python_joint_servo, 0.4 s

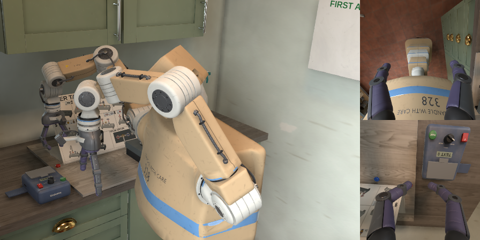R joints -5 123 -13 94 -68 32 83, 263 -602 159, -1 1 -100, 97 26 -1, 34, tips 0 -26 146, 0 25 146. L joints 156 -15 -114 83 -46 66 -67, 283 -33 307, 0 0 -100, 0 -100 0, 126, tips 0 75 146, 0 -74 147. Torso joints 550. Base. Camera 558 943 864, -45 -82 -35, -88 47 6
right.servo_j([-0.095, 2.152, -0.221, 1.638, -1.190, 0.558, 1.451])
right.gripper.move(0.034)
right.move_thumb(0.000, -0.026, 0.146)
right.move_index(0.000, 0.025, 0.146)
left.servo_j([2.723, -0.261, -1.989, 1.453, -0.796, 1.160, -1.175])
left.gripper.move(0.126)
left.move_thumb(0.000, 0.075, 0.146)
left.move_index(0.000, -0.074, 0.147)
torso.move(0.550)
base.move(0.000, 0.000, 0.000)

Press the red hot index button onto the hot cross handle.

right.servo_j([-0.262, 1.985, -0.230, 1.349, -1.137, 0.503, 1.658])
